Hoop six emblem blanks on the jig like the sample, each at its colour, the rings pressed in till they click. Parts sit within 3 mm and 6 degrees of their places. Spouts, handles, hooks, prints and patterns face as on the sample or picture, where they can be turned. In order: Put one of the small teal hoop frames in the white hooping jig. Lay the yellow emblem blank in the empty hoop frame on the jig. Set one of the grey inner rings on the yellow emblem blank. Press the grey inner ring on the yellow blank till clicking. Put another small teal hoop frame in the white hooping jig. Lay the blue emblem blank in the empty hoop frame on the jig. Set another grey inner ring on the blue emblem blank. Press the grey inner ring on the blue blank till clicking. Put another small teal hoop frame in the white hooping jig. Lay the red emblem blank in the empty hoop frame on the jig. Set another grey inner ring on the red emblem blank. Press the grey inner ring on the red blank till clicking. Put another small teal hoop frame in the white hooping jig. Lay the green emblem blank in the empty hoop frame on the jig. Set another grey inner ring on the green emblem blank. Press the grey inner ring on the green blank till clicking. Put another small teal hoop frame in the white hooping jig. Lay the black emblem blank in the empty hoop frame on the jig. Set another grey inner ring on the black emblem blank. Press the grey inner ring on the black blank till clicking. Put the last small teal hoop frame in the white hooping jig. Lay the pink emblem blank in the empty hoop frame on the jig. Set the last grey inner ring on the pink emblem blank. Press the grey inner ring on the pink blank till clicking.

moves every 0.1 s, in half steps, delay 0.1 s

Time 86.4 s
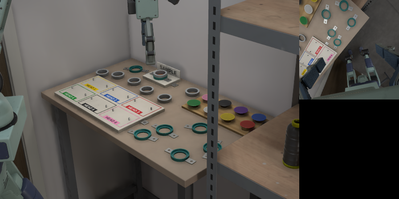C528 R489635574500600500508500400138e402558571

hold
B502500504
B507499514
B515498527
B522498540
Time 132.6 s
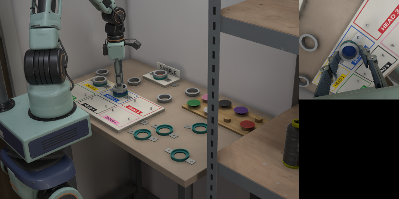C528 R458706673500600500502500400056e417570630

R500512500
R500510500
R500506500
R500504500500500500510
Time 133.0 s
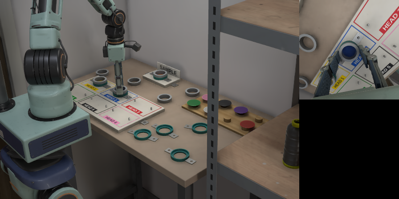C528 R458708673500600500502500400056e418571631

R500502500500500500508
hold
hold
R500498500
R500488500
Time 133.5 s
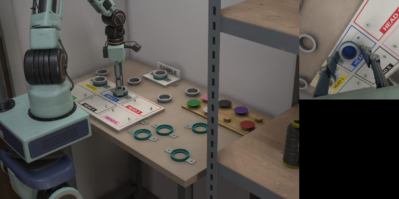C528 R458708673500600500502500400064e418571632

R500480500
R500484500
hold
hold
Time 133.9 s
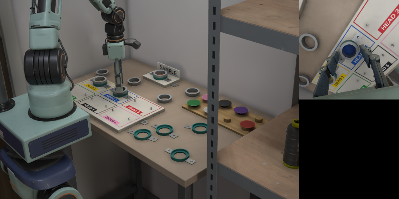C528 R458705673500600500502500400064e417570630

R500500500500500500472
hold
hold
hold
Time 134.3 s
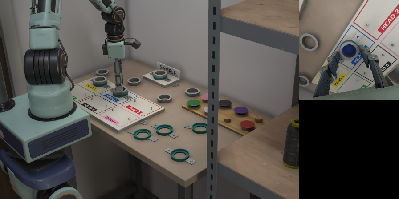C528 R458705673500600500502500400054e417570630

hold
hold
hold
R500506500
R500512500
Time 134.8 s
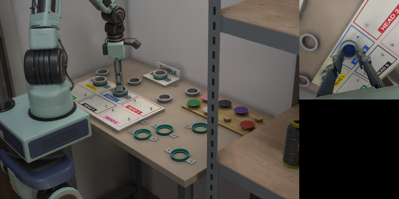C528 R458705673500600500502500400036e417570630

R500520500
R500528500
R500538500
R500546500
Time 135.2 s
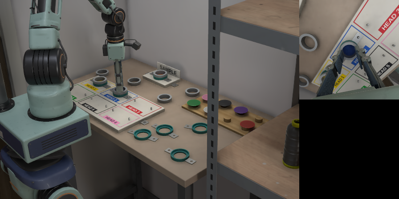C528 R458706673500600501502501400036e418571631

hold
R499546498
hold
hold
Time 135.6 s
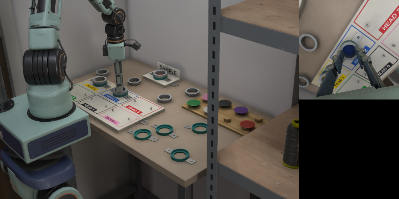C528 R458706673500600501502501400036e418571631

R499522498
R501500496
R506486484500504500500
R517474464502510499535
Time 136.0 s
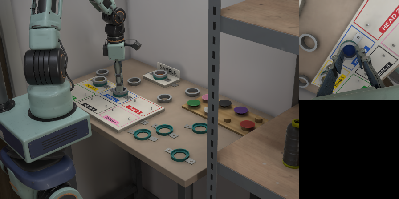C528 R458706673500600500502500400036e418571630

R533476437502514499500e506474467
R545486412500518500500
R548496400498520501500
R550500400498522501500
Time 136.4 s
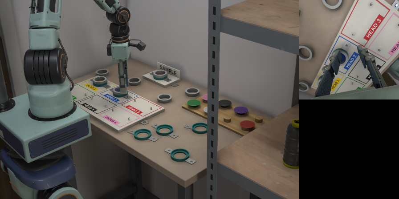C528 R464702660500600501492501400056e419566623

R553500397499522498500
R552500397499522498500
R550500398498522501500
R550500398498522501500
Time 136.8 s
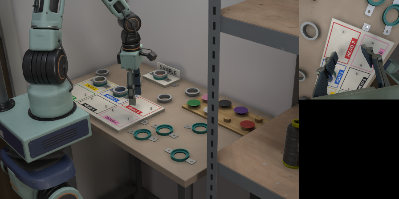C528 R475702637500600501476501403071e426562615

R552500397498522499500
R552500397498520499500
R550502400498520501500
R550502400498522501500
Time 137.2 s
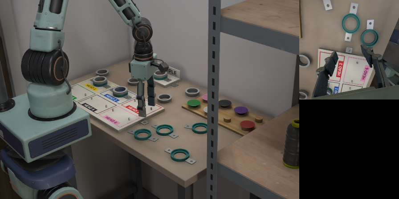C528 R486702615500600501461501408071e434561609

R550502398498522499500e543510489
R550500398498520499500e544512488
R550500400498520501500e550514485
R550502398500522500500e555518481
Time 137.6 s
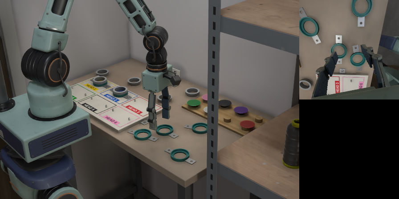C528 R497702593500600500446500416071e444562605

R550510400499522498500
R547520405498520499500
R535536431498516501500
R520544459498512501500
